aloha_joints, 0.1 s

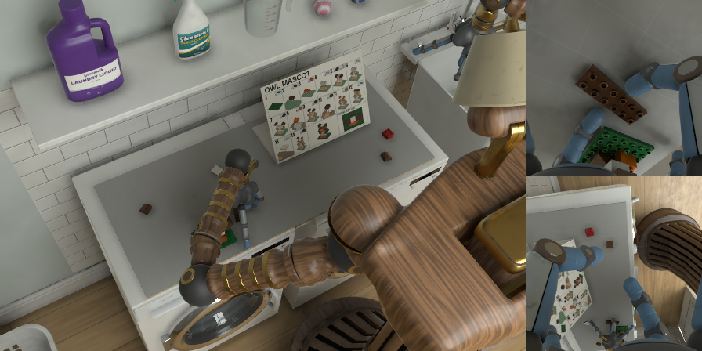R joints 90 96 -74 124 104 -99 -92, 474 -476 439, 0 0 -100, -62 79 0, 44, tips 0 -32 179, 143 0 160, 0 32 179, -145 0 158. L joints 64 52 -102 108 51 -92 121, 576 257 13, 0 0 -100, -28 -96 0, 44, tips 0 31 163, 146 0 157, 0 -32 163, -146 0 157. Torso joints 461. Base. Camera -266 742 1674, 46 -32 -83, -50 -86 5
[1.119, 0.916, -1.777, 1.878, 0.893, -1.600, 2.104, 0.22, 0.000, 0.031, 0.163, 0.146, 0.000, 0.157, 0.000, -0.032, 0.163, -0.146, 0.000, 0.157, 1.568, 1.672, -1.299, 2.170, 1.812, -1.733, -1.600, 0.23, 0.000, -0.032, 0.179, 0.143, 0.000, 0.160, 0.000, 0.032, 0.179, -0.145, 0.000, 0.158, 0.461, 0.000, 0.000, 0.000]

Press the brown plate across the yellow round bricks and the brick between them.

[1.121, 0.916, -1.784, 1.874, 0.889, -1.589, 2.103, 0.20, 0.000, 0.027, 0.163, 0.147, 0.000, 0.157, 0.000, -0.029, 0.163, -0.146, 0.000, 0.157, 1.568, 1.672, -1.300, 2.170, 1.811, -1.733, -1.601, 0.23, 0.000, -0.032, 0.179, 0.147, 0.000, 0.157, 0.000, 0.032, 0.179, -0.147, 0.000, 0.158, 0.462, 0.000, 0.000, 0.000]
